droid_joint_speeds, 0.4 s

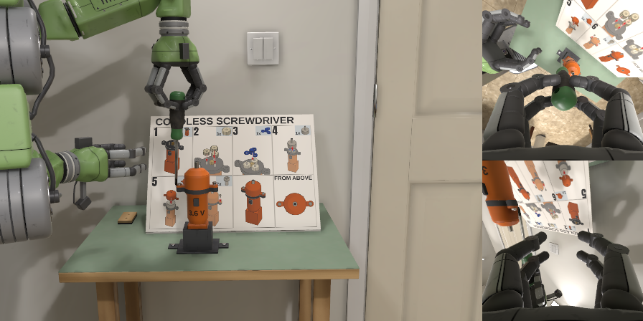R joints -57 -23 1 112 76 67 159, 447 -21 204, 100 0 -6, 0 100 0, 47, tips 18 -32 147, 18 32 147, -18 32 147, -18 -32 147. L joints -37 22 77 12 123 144 -41, 500 -115 308, 0 0 -100, 94 -35 0, 11, tips 18 16 131, 18 -10 132, -18 -13 132, -18 10 133. Torso joints 754. Base. Camera -253 -808 418, 80 56 -21, 57 -82 -1

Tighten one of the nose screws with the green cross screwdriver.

[0.00, 0.00, 0.00, 0.00, 0.00, 0.00, 0.01, 0.62, 0.000, 0.000, 0.000, 0.000, 0.000, 0.000, 0.000, 0.000, 0.000, 0.000, 0.000, 0.000, -0.01, -0.03, 0.03, 0.00, -0.01, 0.01, -2.01, 1.00, 0.000, 0.002, 0.003, 0.000, 0.000, 0.000, 0.000, 0.000, 0.000, -0.003, -0.002, -0.002, 0.002, 0.000, 0.000, 0.000]
